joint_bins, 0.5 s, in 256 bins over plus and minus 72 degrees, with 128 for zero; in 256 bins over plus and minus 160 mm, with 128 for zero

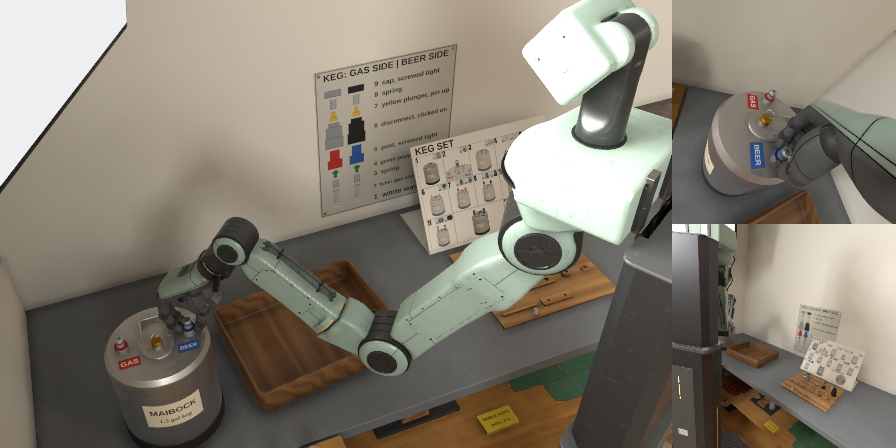R joints -22 29 99 3 -91 -3, 666 264 1024, -1 1 -100, 90 43 0, 18, tips 19 37 148, 30 75 149, 8 73 149, -13 49 71. Torso joints 699. Base. Camera -234 819 2115, 51 -58 -64, -76 -64 -3

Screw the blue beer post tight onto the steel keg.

111 134 117 75 112 204 7 128 128 128 128 128 128 128 128 128 128 129 125 128 128 128 128
